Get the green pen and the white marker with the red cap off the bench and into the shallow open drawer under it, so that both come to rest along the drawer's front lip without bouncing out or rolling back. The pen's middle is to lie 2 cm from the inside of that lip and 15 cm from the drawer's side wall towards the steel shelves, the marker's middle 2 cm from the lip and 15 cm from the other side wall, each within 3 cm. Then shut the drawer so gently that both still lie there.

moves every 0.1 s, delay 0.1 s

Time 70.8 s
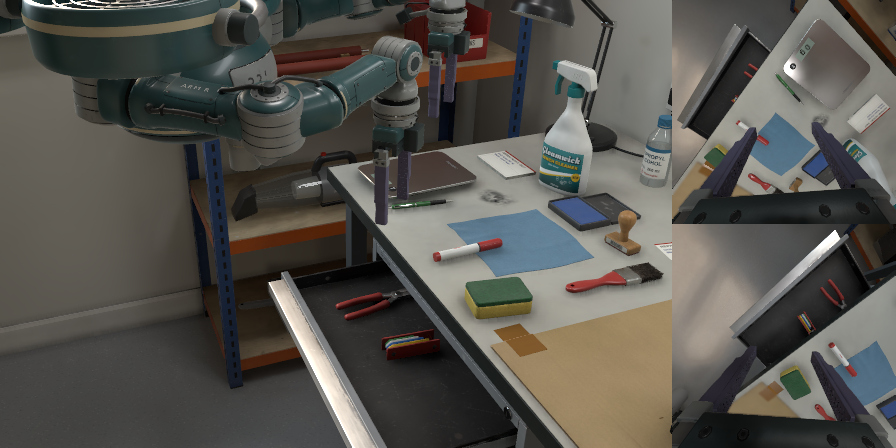C529 R520634505500600500543500590080e479582469 L548620578500600500543500590080e512576617

hold
R500503500 L500503500
R500510500e500509500 L500510500e500509500
R500518500e500518500 L500518500e500518500
R500524500e500524500 L500524500e500524500
R500524500e500525500 L500525500e500525500
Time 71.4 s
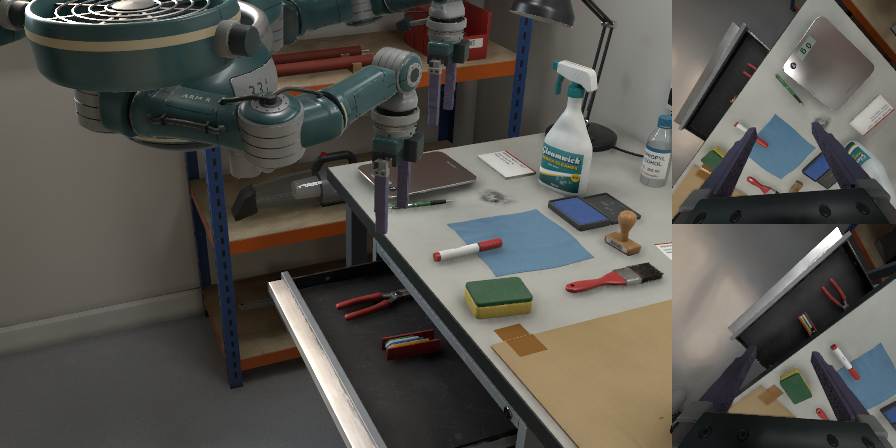C529 R520640505500600500543500590080e479586469 L548625578500600500543500590080e512580617

R500521500e500523500 L500521500e500523500
R500514500e500516500 L500514500e500516500
hold
hold
L500500500
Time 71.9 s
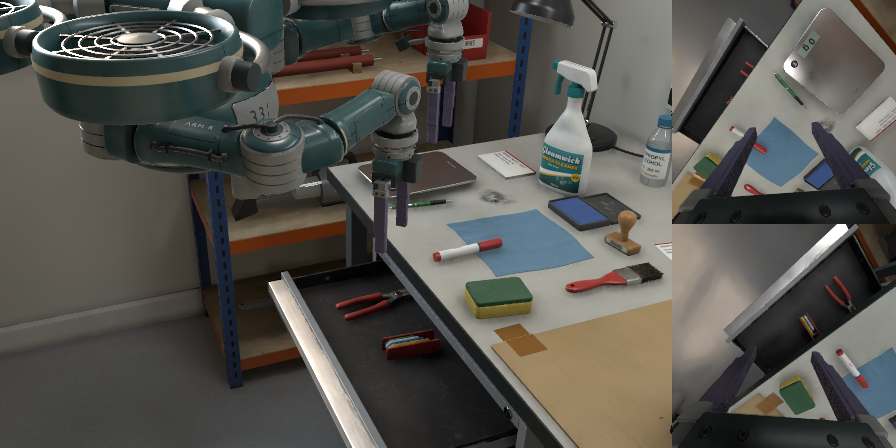C529 R520647505500600500543500590080e479595469 L548632578500600500543500590080e512589617

hold
hold
R496500494 L499506502500497500460
R490500485 L498513504500493500500
R481500471 L495525507500486500500
R474500460 L493535509500480500500
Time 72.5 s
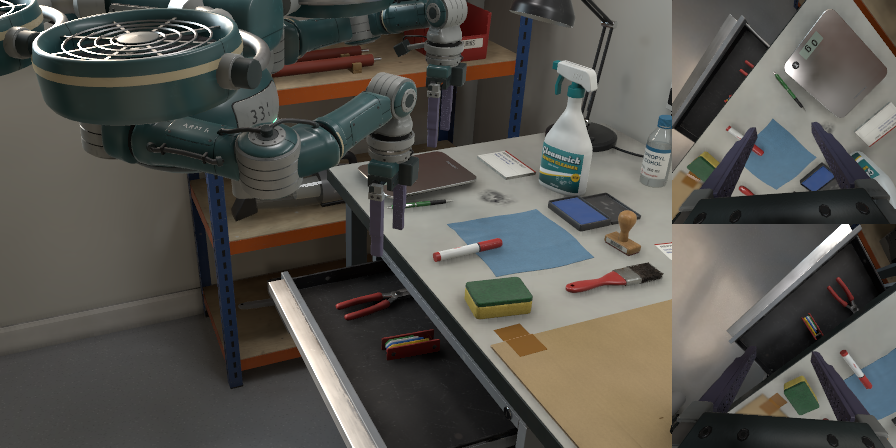C529 R518647501500600500543500590080e477595466 L548636579500600500537500593075e511589618

R469501452 L492542511500476500500
R467501449 L492544512500475500500
R467500449 L493543513500475500500
R469500453 L493539511500477500500
R477500465 L495529509500483500500
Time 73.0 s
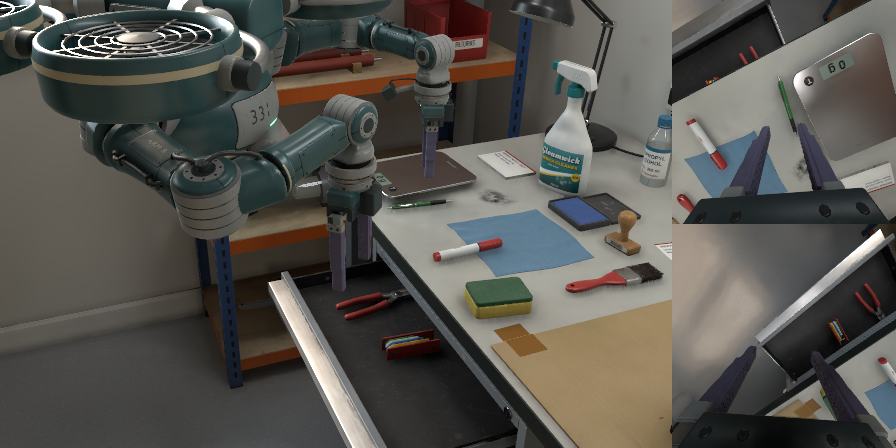C529 R503647477501600500543499590080e462597444 L544657585500600500496500600040e505594624

R485501477 L497519506500489499500
R493500489 L499509503
L500503501500498500500
hold
L500500500
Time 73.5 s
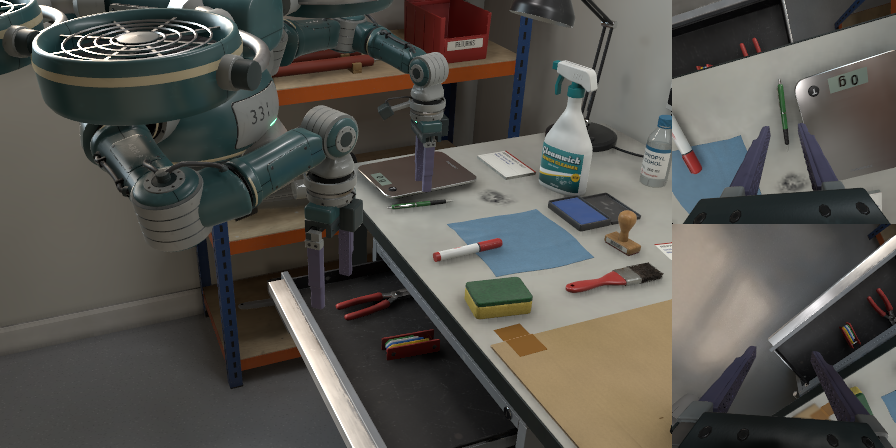C529 R497647469500600500543500590080e452597438 L543664587500600500481500598040e503595625

hold
L500500500500500500482
hold
hold
hold
hold
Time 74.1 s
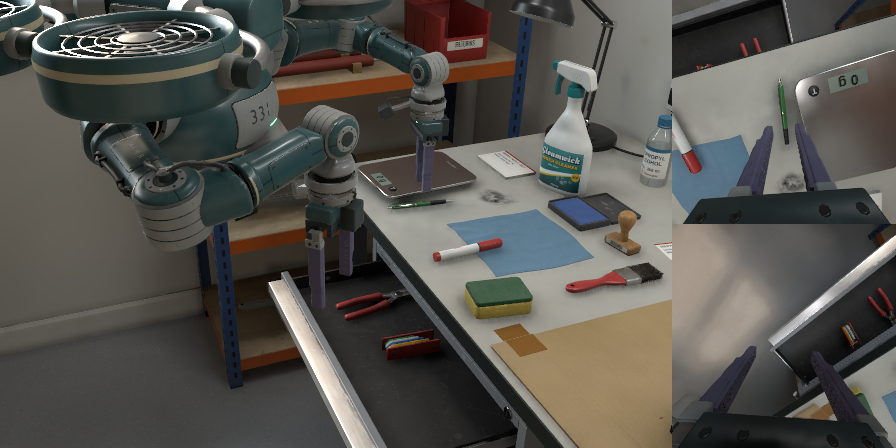C529 R497647469500600500543500590080e452597438 L543664587500600500481500598027e504595625

hold
L501505500
L504513501
L505520502
L504524502
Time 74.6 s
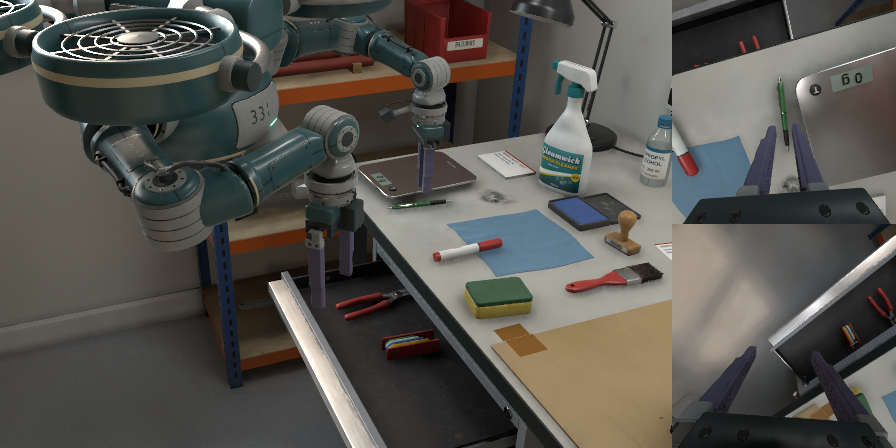C529 R497647469500600500543500590080e452597438 L544667587500600500482500598022e504595625

L503523501500499500487
L501517500
L500510500
L500505500
hold
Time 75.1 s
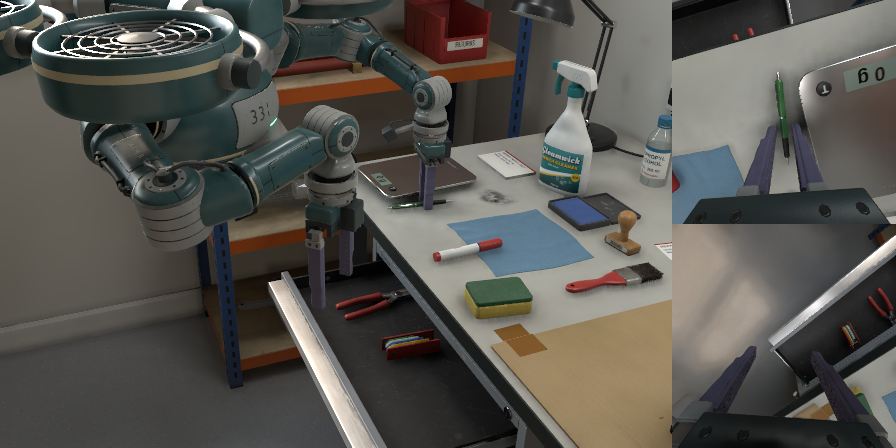C529 R497647469500600500543500590080e452597438 L544676587500600500481500598021e506598623

hold
hold
L500500500500500500497
hold
hold
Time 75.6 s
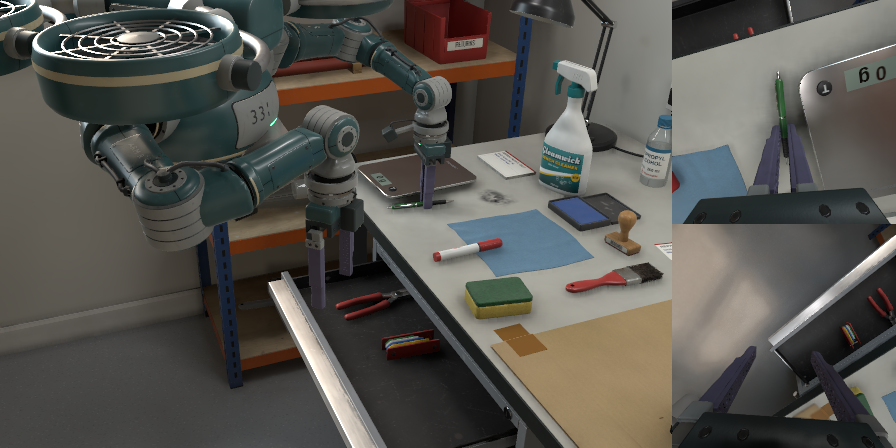C529 R497647469500600500543500590080e452597438 L545676587500600500481500598009e506599623

L499491500
L497481497500502500500
L485475485500509500500
L470477471500517500500
L457487458500524500500
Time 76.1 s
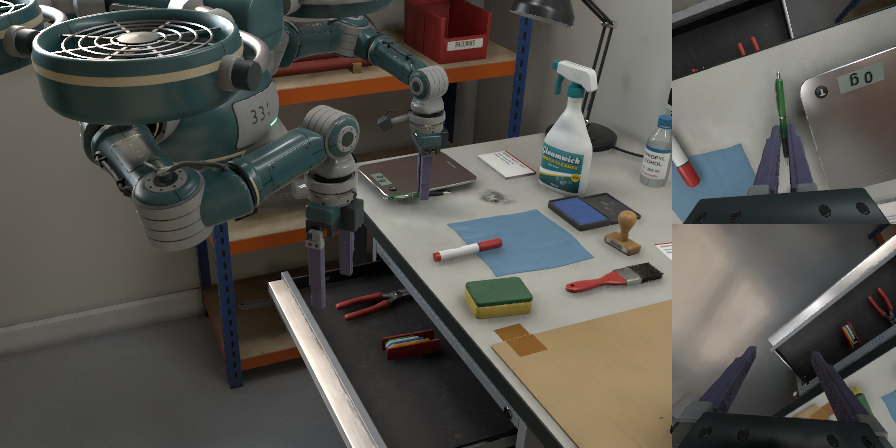C529 R497647469500600500543500590080e452597438 L541669584500600500489500599009e505597624

L452498453500527500500
L449503450500529501500e519509479
L448504450500529501500
L451507452500529501500
L454514456499529501500
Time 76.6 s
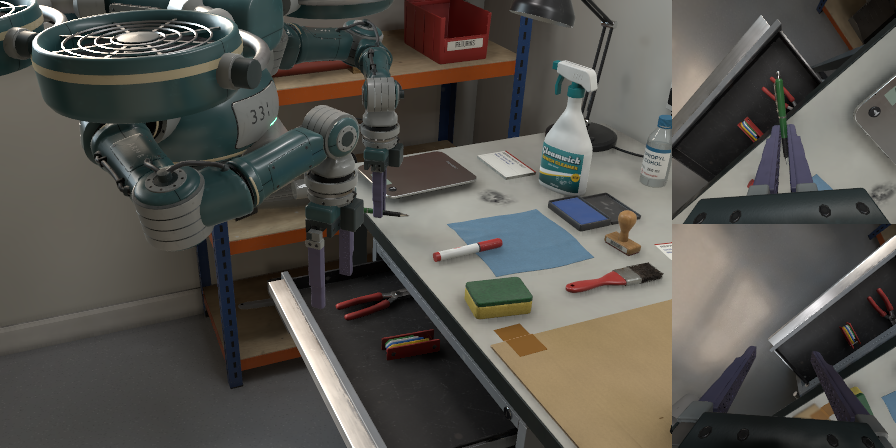C529 R497647469500600500543500590080e452597438 L517667560501600501535499593009e511600617

L460523463499529501500
L466533470500529501500
L474546479500529501500
L481556487499528501500
L486561493499527500500e492525485
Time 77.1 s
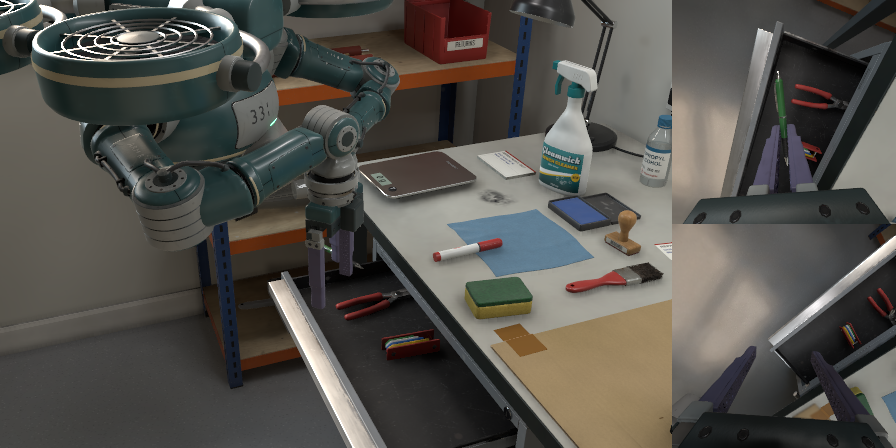C529 R497647469500600500543500590080e452597438 L499684545500600501576500565009e517613597

L489561496499526500500e491523484
L493549497499521500500
L496531499499514500500
L499515500
hold
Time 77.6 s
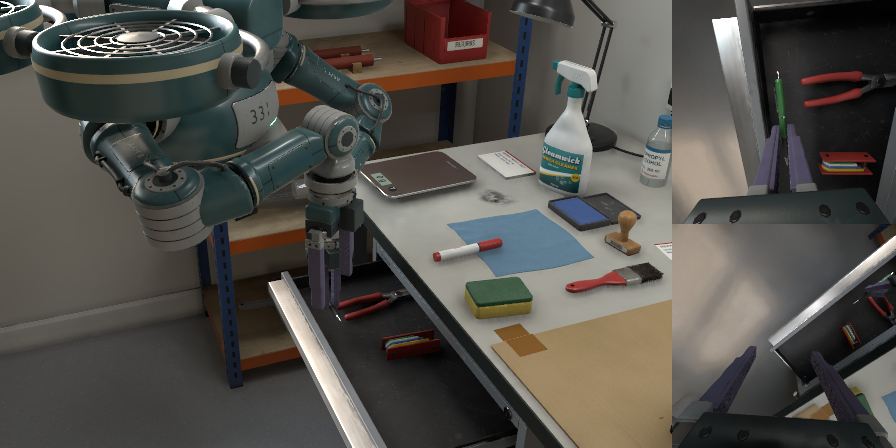C529 R497647469500600500543500590080e452597438 L495708543500600500594500534009e514624590

L500501500500500500500
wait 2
L500505500
L500512500
L500520500
L500524500
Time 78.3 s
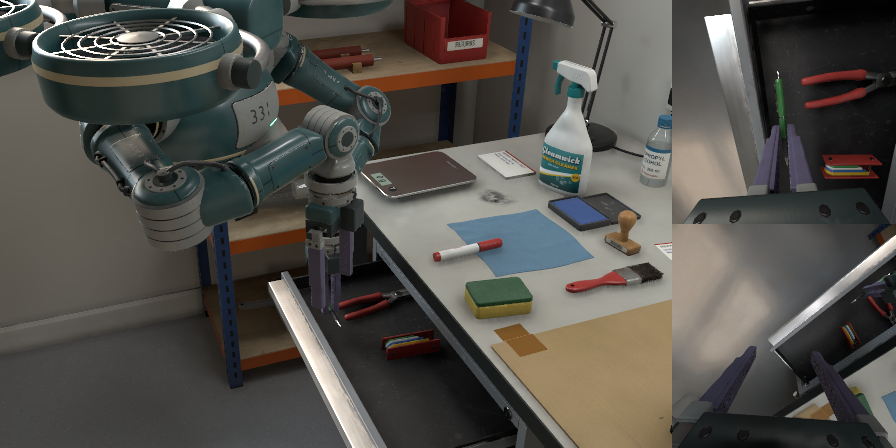C529 R497647469500600500543500590080e452597438 L495710543500600500594500533009e513626589

L499523500
L499518500
L500514500
L500510500500500500509
hold
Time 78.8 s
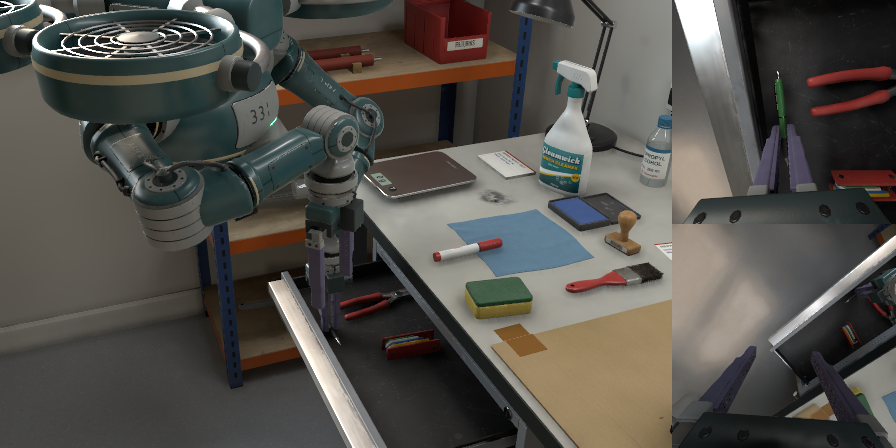C529 R497647469500600500543500590080e452597438 L495721543500600500594500533009e509630587

L500501500
hold
hold
hold
L500492500
L501480500
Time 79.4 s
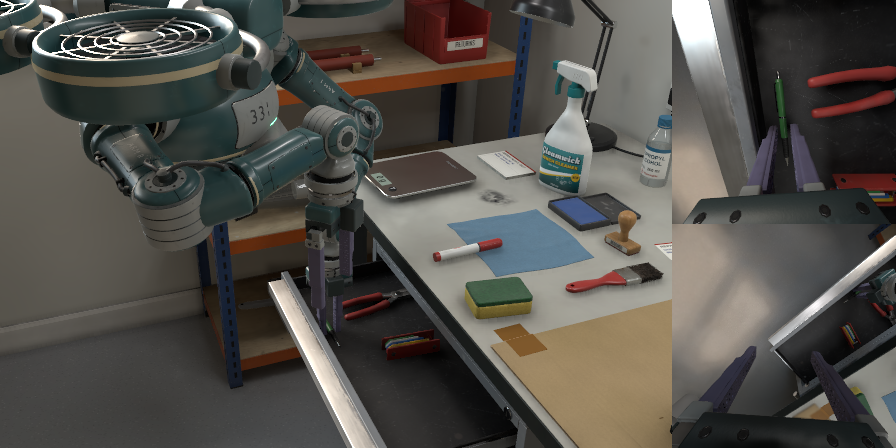C529 R497647469500600500543500590080e452597438 L495722543500600500594500533018e509631587

L502462499499498499500e512483510
L504449499498494499526e515477513
L509445498497486498500
L515450497495479498500
L517455496494474497500
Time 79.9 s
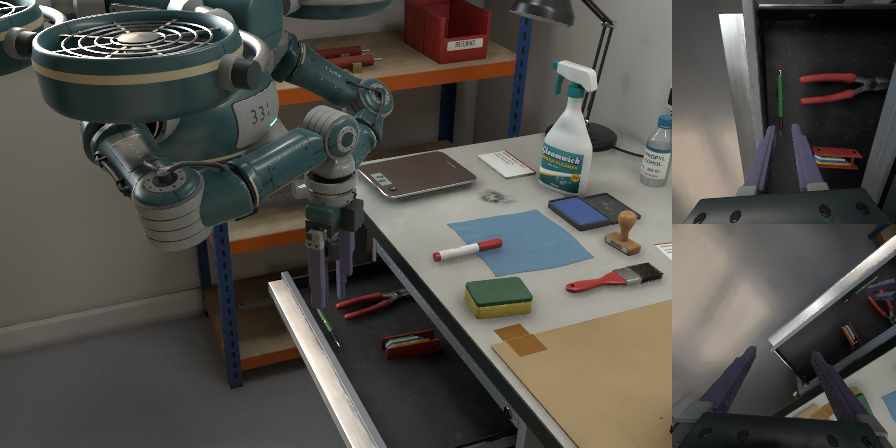C529 R497647469500600500543500590080e452597438 L497700542502600497589500545027e514622592

L518457496494473496500
L519457497494473495500
L520458497495473494500
L522461497496473494500
L526464496496473494500
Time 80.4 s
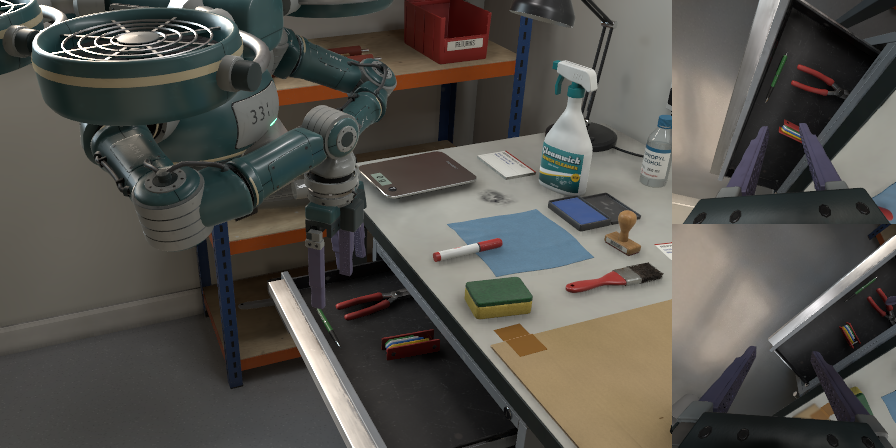C529 R497647469500600500543500590080e452597438 L507679541514599490560500580044e516615599

L531470496497473493500
L535476496497473493500e507489492
L539483496498474493500
L545488496498473492500
L548493496499474492500
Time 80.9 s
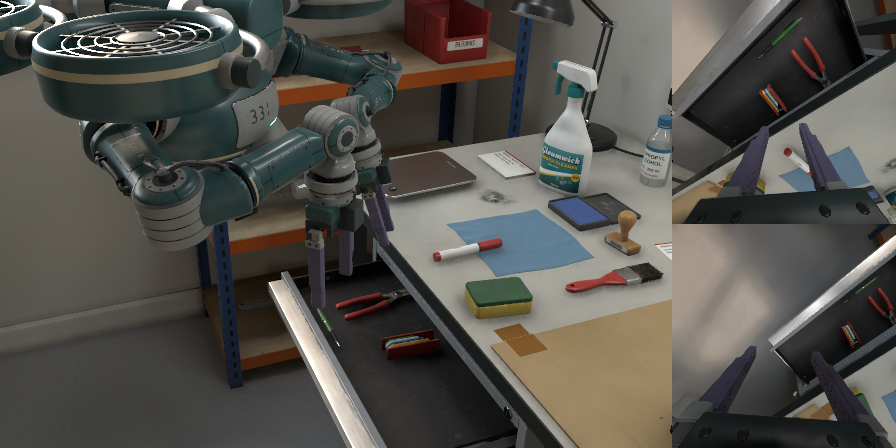C529 R497647469500600500543500590080e452597438 L524666539529596495518500598044e519610596

L551496496500474492500
L550497497501475492500
L546498497501476492500
L535498497501482494500
L523499498501488496500
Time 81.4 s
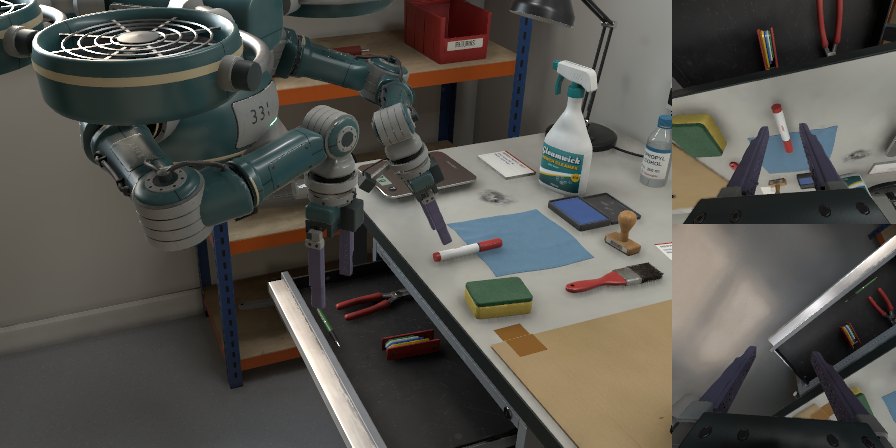C529 R497647469500600500543500590080e452597438 L548664537540591511474500597044e521610587

L512499500
hold
L500500500500500499500
hold
hold
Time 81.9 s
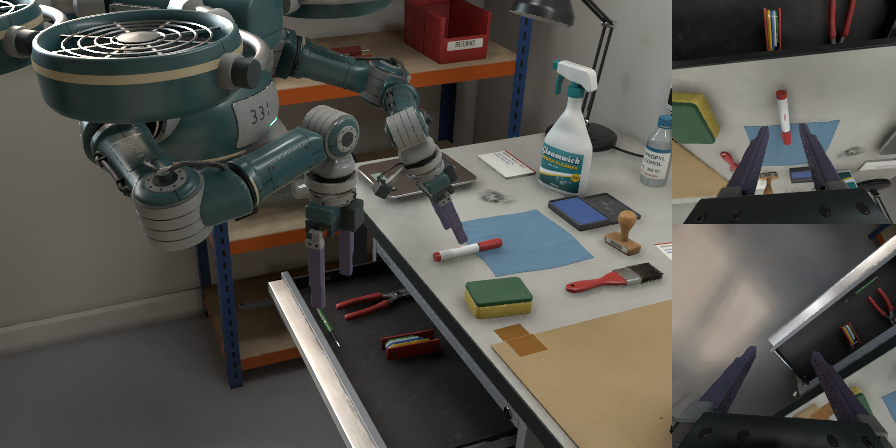C529 R497647469500600500543500590080e452597438 L552664537541590515467500594044e522610583

L504508502
L507516503
L509522505
L509523504500500500469e498504502
L509519504
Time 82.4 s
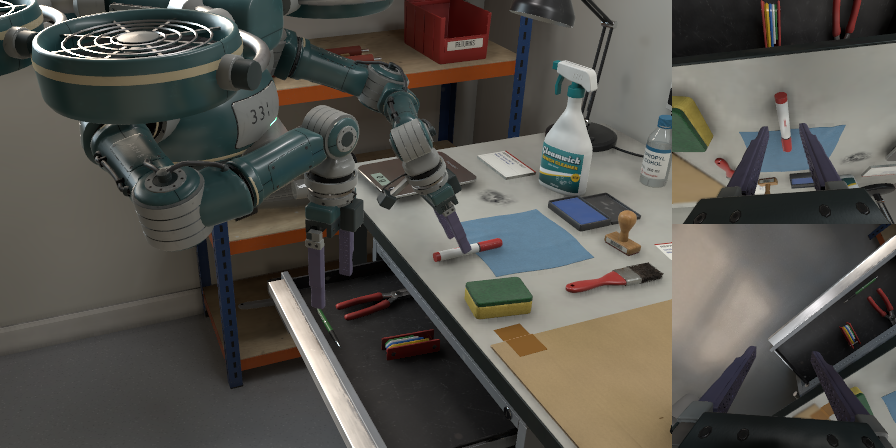C529 R497647469500600500543500590080e452597438 L554670538541590515467500594044e521612584

L507513503
hold
hold
L500500500
hold
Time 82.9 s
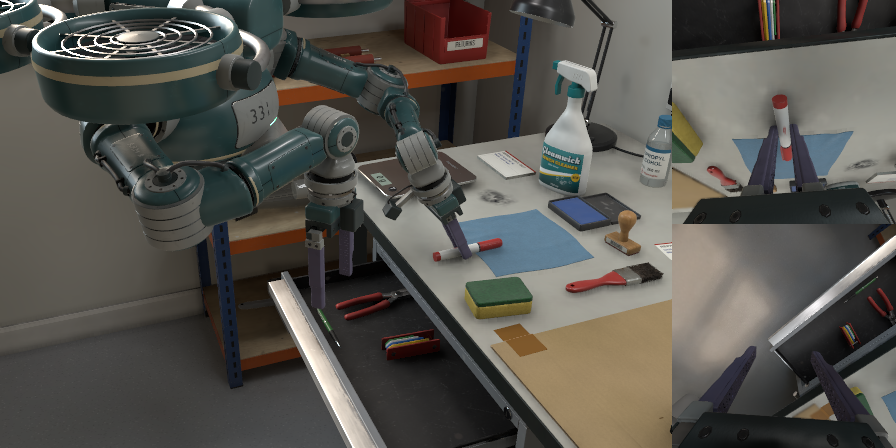C529 R497647469500600500543500590080e452597438 L557675539541590515467500594016e521613584

hold
L500491500500500500496
L498482497500502500500
L488475487500508500500
L477477476500516500500
L467486467500523500500
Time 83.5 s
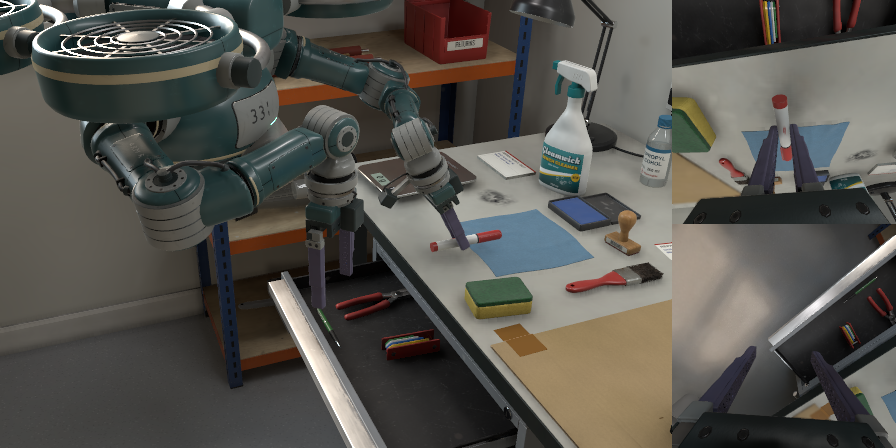C529 R497647469500600500543500590080e452597438 L554668536543590511474500596016e521611584

L462498463500526500500
L459504460500528501500e499504482
L458505459500528501500e499503480
L460504461500528500500e498503479
L460506461500528500500e496505478
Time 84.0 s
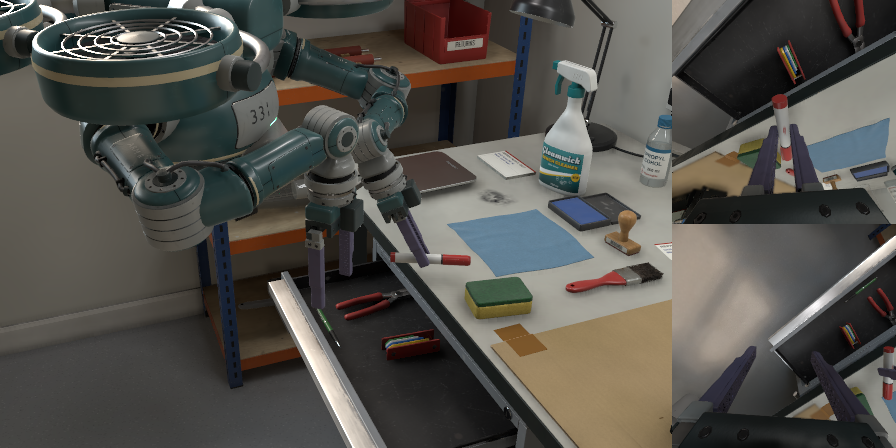C529 R497647469500600500543500590080e452597438 L534667517543590492519500598016e521611577

L463512463500528501500e495506481
L467519466500528501500e494509485
L475528472499528500500e494510491
L481537476499528500500
L488546480499528500500
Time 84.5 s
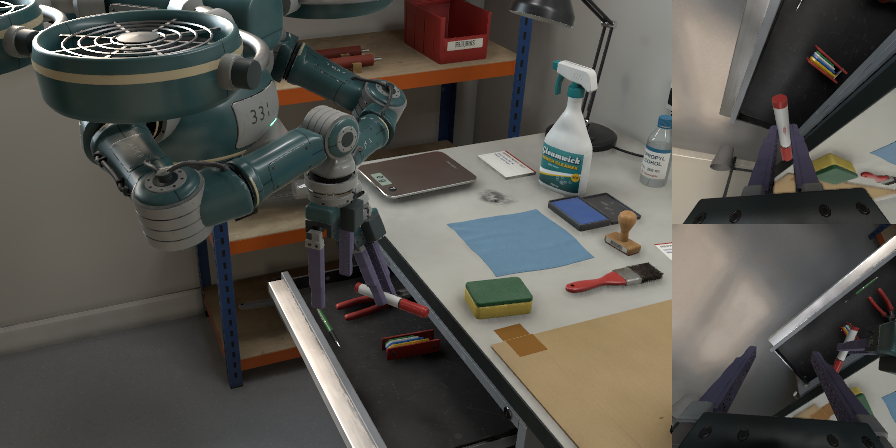C529 R497647469500600500543500590080e452597438 L518676500535590473563499578016e519615568

L492554483500528501500
L495556486500527500500
L496552489499525500500
L498541492499520500500
L499527495500513500500e494505491
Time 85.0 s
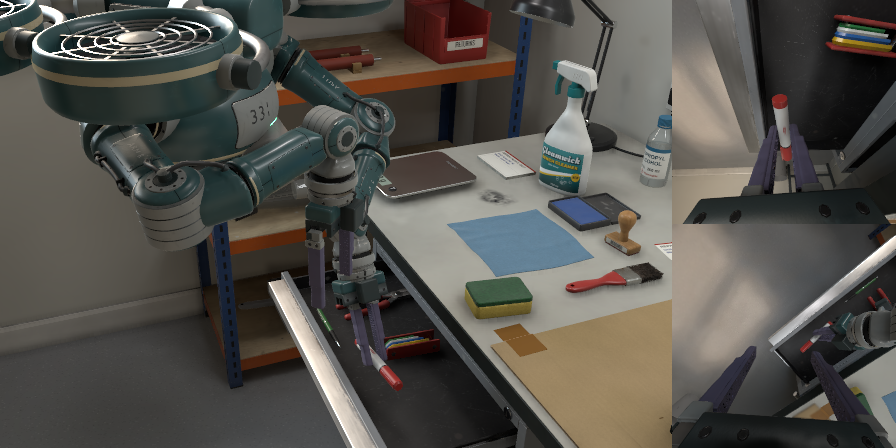C529 R497647469500600500543500590080e452597438 L514702492518590460591500541016e513623565

L500513497500506500500e498500494
L501505499
hold
hold
hold
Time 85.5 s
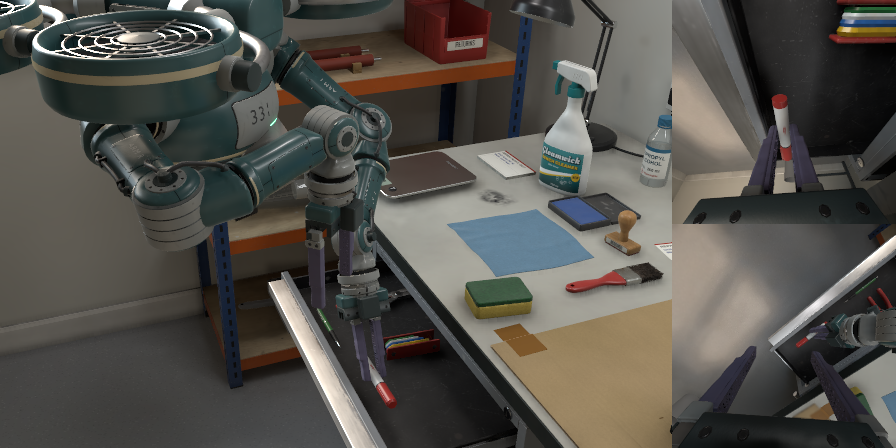C529 R497647469500600500543500590080e452597438 L514707491515590459594500533016e512624563

L500505501
L500512501
L499520500
L499524500
L499522500
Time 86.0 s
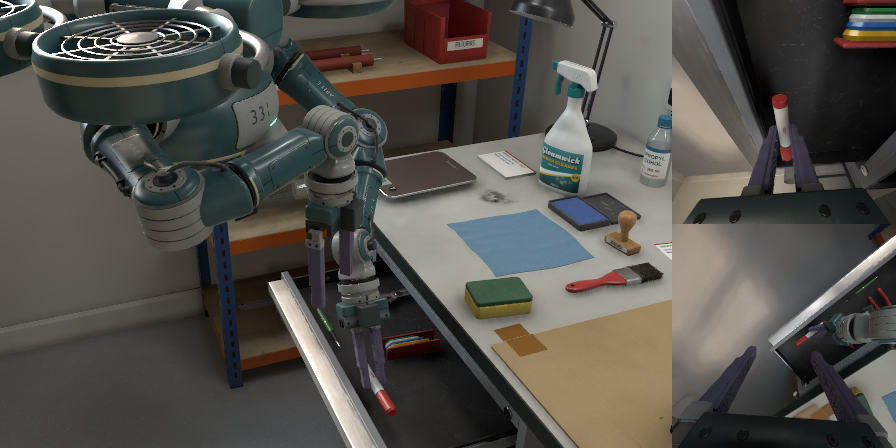C529 R497647469500600500543500590080e452597438 L514713491515590459594500533016e510627562

L500518500
L500513500
L500510500500500500510
hold
hold
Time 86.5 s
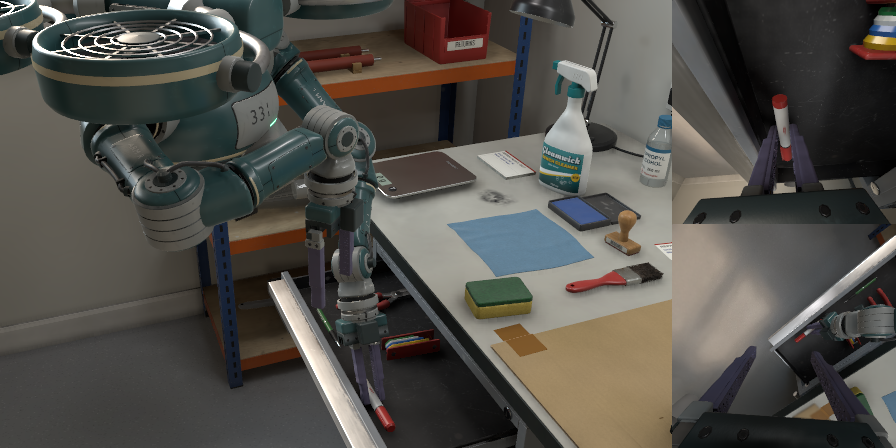C529 R497647469500600500543500590080e452597438 L514720491515590459594500533016e504631559

hold
hold
hold
L500493500
L500483500
L499467500500498500500
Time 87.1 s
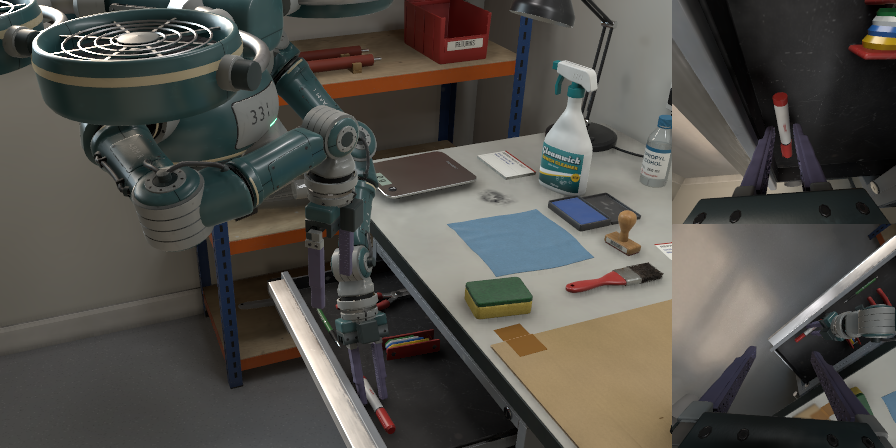C529 R497647469500600500543500590080e452597438 L514719491515590459594500533026e505631559

L493457501500496500500e520482513
L479465503500488500500e509493508
L466480505500480500500
L458493506500475500500
L457497506499474500500
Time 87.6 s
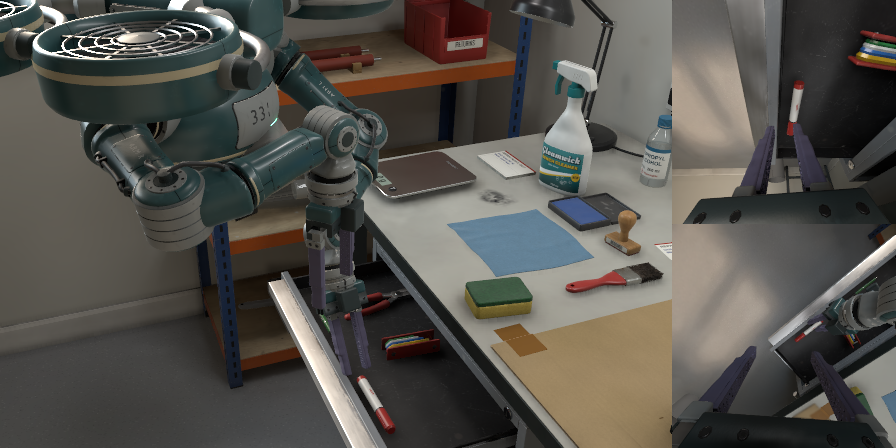C529 R497647469500600500543500590080e452597438 L504704493523590462586500551026e510627564

L458499507499474500500
L458499507500474500500
L459501507500474499500e462517481
L464506508500474499500e461514482
L476519509500475499500e463512488
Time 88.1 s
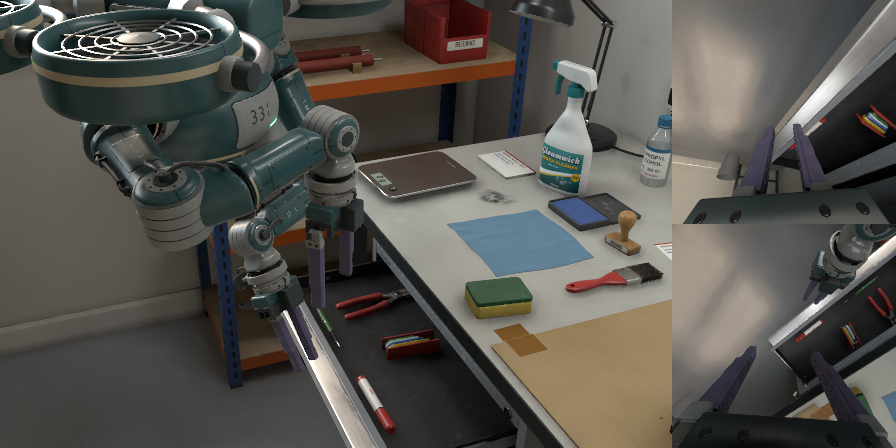C529 R497647469500600500543500590080e452597438 L484704496538589475555500584026e493638557

L488531509500478500500e467509492
L497531508500484500500
L500523506500490500500
L501512503500495500500
hold
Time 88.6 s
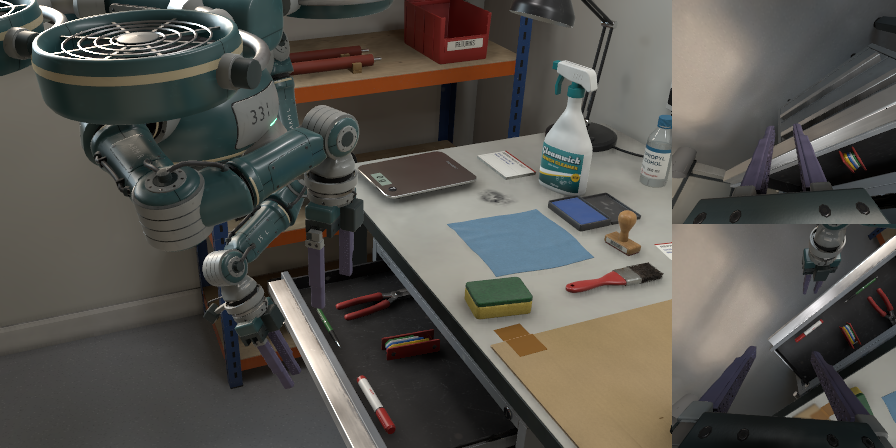C529 R497647469500600500543500590080e452597438 L479716500544589488527499596026e479642553

hold
hold
hold
L503500501
L506500502499499499500
L510500504499498498500
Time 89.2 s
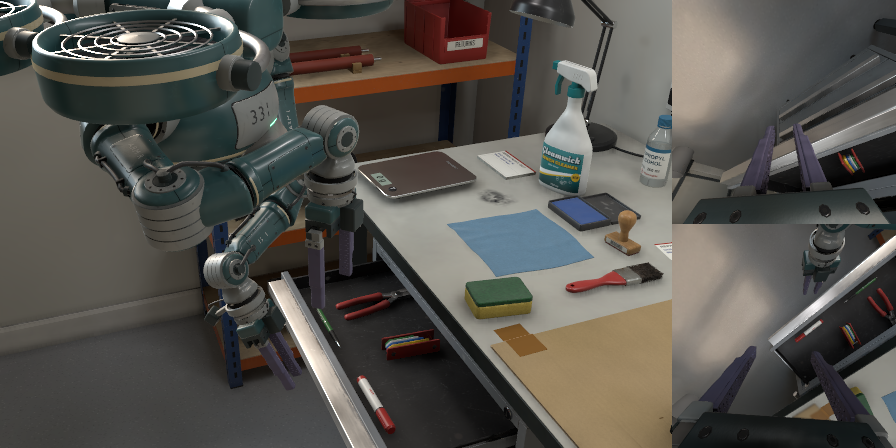C529 R497647469500600500543500590080e452597438 L480716500544589488527500596026e478643553

L513500505499497498500
L517500506499495497500
L522500508499494495500
L532501511500493493500
L537501514500493493500
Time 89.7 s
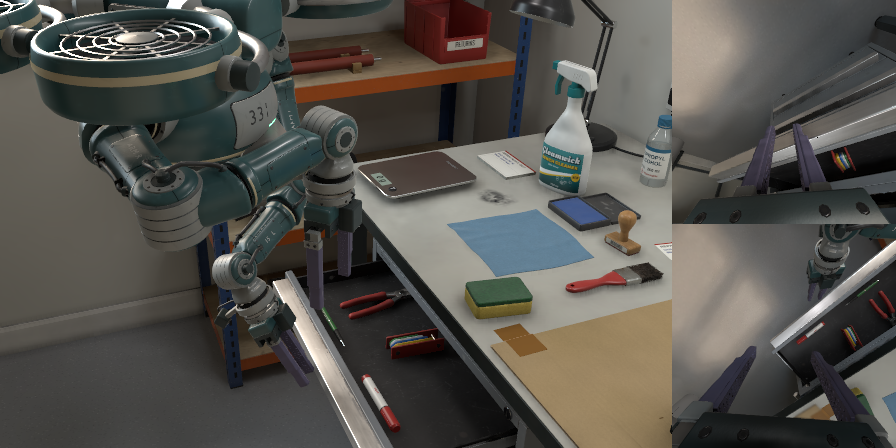C529 R496647469500600500543500590080e452597438 L487716503549586489520501598025e480643555

L538501514500492493500
L537501514499492492500
L537501515500492492500
L537501515500492492500e509497502
L538501516500491492500e508496500
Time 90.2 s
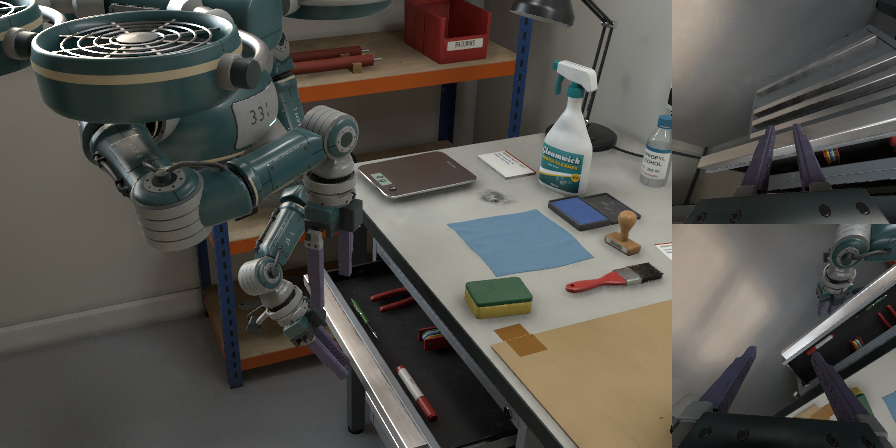C529 R497647469500600500543500590080e452597438 L504716508560580496507501600025e484643557

L537501516501491492500
L536501516501492493500
L536501516501492493500
L536500516501492493500
L535500516501492493500
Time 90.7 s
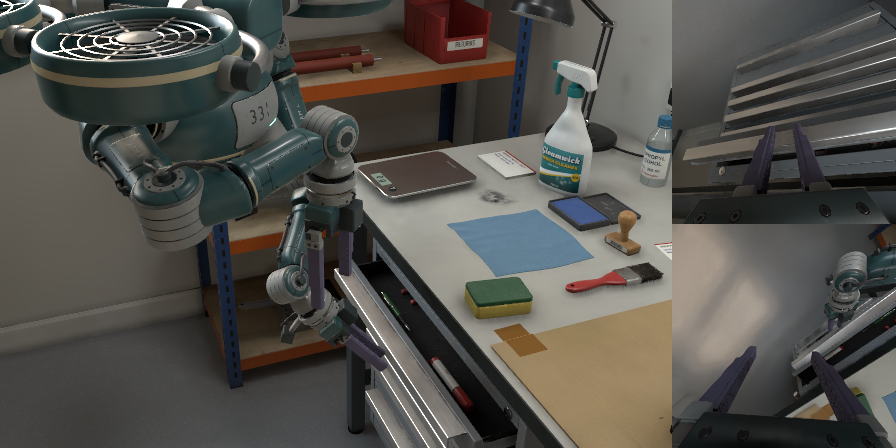C529 R497647469500600500543500590080e452597438 L521717514569572504493501600025e487641557

L531500514501495495500
L526500512
L520500510
L516500508
L512500507
